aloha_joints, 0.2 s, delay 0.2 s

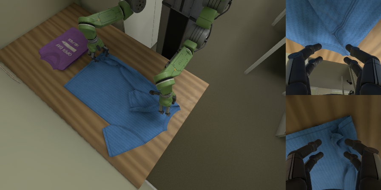R joints 11 -33 64 63 138 119 -41, 400 -265 796, -4 -1 -100, -98 19 4, 54, tips 18 -35 147, 18 35 146, -18 34 147, -18 -35 147. L joints 7 -33 59 70 26 -120 50, 386 299 802, -5 25 -97, -95 -30 -3, 56, tips 18 36 147, 18 -36 147, -18 -35 147, -18 36 147. Torso joints 739. Base. Camera 694 369 1576, -32 -27 -91, -67 75 1
[0.120, -0.581, 1.031, 1.230, 0.458, -2.099, 0.878, 0.45, 0.018, 0.036, 0.147, 0.018, -0.036, 0.147, -0.018, -0.035, 0.147, -0.018, 0.036, 0.147, 0.193, -0.568, 1.119, 1.101, 2.413, 2.083, -0.716, 0.43, 0.018, -0.035, 0.147, 0.018, 0.035, 0.146, -0.018, 0.034, 0.147, -0.018, -0.035, 0.147, 0.739, 0.000, 0.000, 0.000]

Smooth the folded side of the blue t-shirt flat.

[0.091, -0.567, 0.962, 1.242, 0.367, -2.032, 0.652, 0.45, 0.018, 0.036, 0.146, 0.018, -0.036, 0.147, -0.018, -0.036, 0.147, -0.018, 0.036, 0.147, 0.209, -0.566, 1.096, 1.084, 2.472, 2.004, -0.910, 0.43, 0.018, -0.035, 0.146, 0.018, 0.035, 0.146, -0.018, 0.035, 0.147, -0.018, -0.035, 0.147, 0.739, 0.000, 0.000, 0.000]
